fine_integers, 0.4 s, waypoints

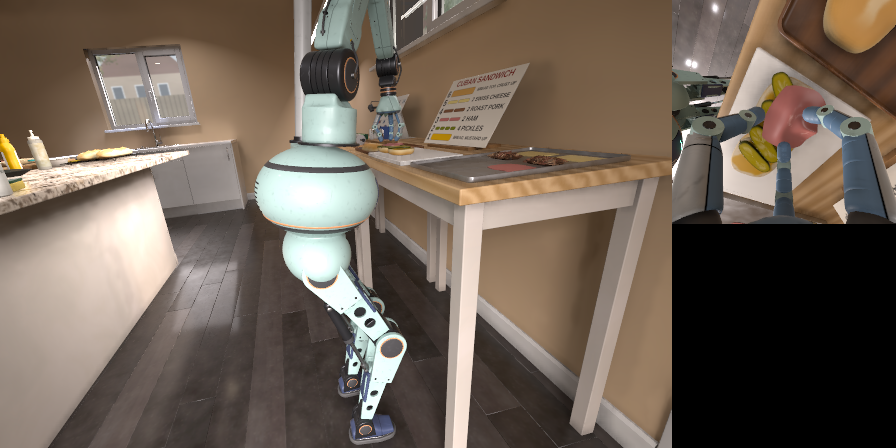R 256 329 949, 0 0 -100, 100 0 0, 50, tips 0 -33 146, 28 17 147, -28 16 147. Base. Camera -184 -825 1028, 16 93 -32, 98 -20 -9
25628,32850,94936,-22159,-22215,45,4969,0,-3295,14628,2849,1658,14679,-2824,1632,14660,0,0,0

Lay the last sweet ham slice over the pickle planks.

26246,29956,98677,-22158,-22214,29,3510,0,-2712,14627,2125,1240,14632,-2126,1223,14610,18,4,-3
